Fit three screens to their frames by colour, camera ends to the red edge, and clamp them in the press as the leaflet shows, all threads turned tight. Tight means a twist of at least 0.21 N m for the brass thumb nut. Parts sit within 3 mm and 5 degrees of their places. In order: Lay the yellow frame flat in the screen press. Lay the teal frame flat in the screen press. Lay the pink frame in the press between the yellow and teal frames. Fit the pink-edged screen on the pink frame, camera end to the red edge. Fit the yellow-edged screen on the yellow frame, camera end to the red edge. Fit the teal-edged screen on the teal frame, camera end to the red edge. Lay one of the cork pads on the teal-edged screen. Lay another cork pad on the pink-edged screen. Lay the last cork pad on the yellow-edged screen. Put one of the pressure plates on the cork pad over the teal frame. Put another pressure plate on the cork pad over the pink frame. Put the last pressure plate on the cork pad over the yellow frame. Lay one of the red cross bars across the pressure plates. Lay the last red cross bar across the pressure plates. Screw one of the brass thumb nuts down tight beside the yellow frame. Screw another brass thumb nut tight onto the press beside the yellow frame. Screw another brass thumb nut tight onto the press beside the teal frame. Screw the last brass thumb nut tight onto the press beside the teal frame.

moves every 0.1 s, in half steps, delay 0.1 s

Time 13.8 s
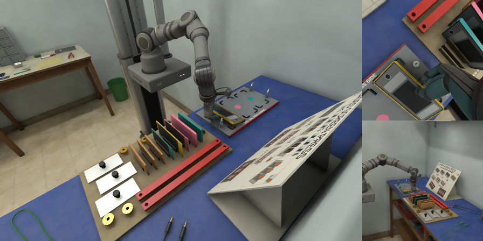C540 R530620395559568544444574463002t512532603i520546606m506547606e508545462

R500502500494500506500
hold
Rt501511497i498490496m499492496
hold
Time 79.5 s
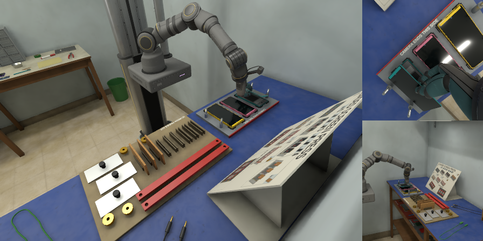C540 R572613426571548552461588471000t512534604i520545605m505544605e511539476

R496520500
R498518500494502502500i498494497m500494497
R498514498
hold
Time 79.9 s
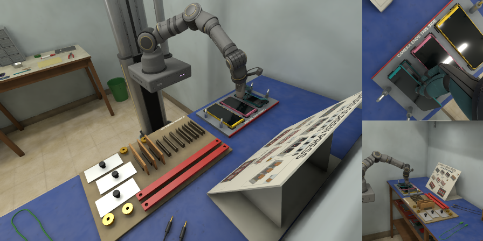C540 R571617426570552548459585468000t512534604i520544605m506544605e512540478

hold
R500500500
hold
hold
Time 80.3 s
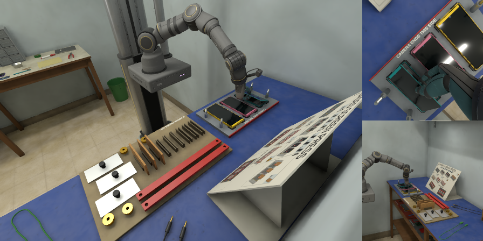C540 R571618426570553547458585467000t512534604i520544605m506544605e512541478

hold
Rt500498500i500499500m500499500
Rt500494501i500499500m500499500
Rt500492501i500499500m500499500
Rt501491502
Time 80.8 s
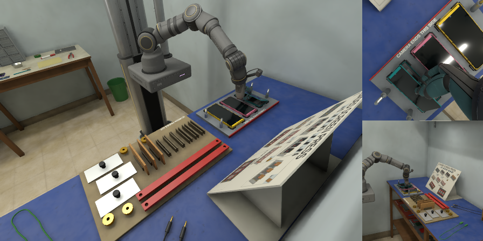C540 R571618426570553547458585467002t512530605i520544605m506544605e512541478

Rt500491501i500501500m500501500
Rt499493500i500501500m500501500
hold
Rt498494500
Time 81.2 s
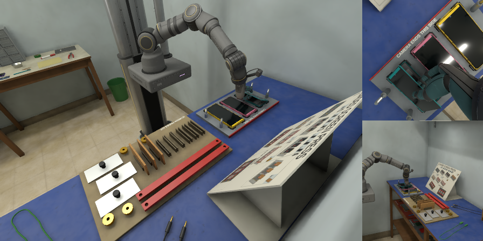C540 R571618426570553547458585467011t512521606i520545605m506545605e512541478

Rt498493500
Rt498493500
Rt499494499
Rt499494499
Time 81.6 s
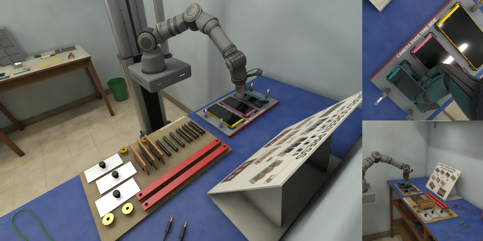C540 R571618426570553547458585467018t510514606i520545605m506545605e512541478

hold
R498500498500500502500
R498500500493500512500
R498500500483500525500
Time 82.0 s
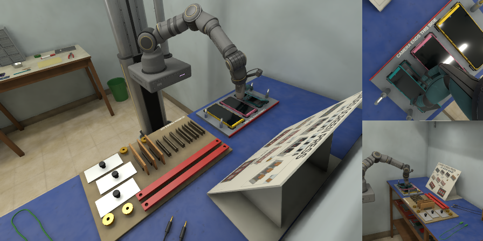C540 R571618426570553547458585467023t510509605i520545605m506545605e513541478

R500500502475498533500
R502500500472500535500
R502500500472500535500
R502502500472500535500t500501500
